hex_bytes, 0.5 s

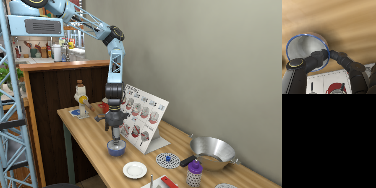R -122 543 870, 0 100 0, -30 0 95, 0, tips 0 -13 175, 30 119 162, 0 8 177, -30 119 161. Camera 592, 1 30 95, 100 -3 0

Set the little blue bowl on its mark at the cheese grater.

7FC81171E800800800FFF80080080080077585B80080080080076F85F
